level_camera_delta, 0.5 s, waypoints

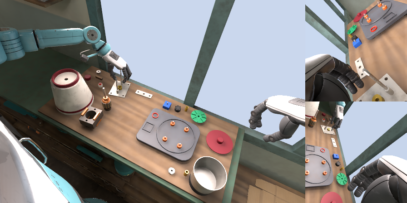R 292 362 227, 0 100 0, -31 0 95, 23, tips 15 28 124, 24 65 125, 6 66 125. L -116 583 623, 4 100 -1, -97 4 22, 31, tips 15 -24 124, 24 -69 125, 6 -69 125. Base. Camera 657, 5 76 64, 100 -7 0

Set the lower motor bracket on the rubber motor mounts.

R500500500t500500500m500501500 L499540490500500500501t500500500i500500500m500500500
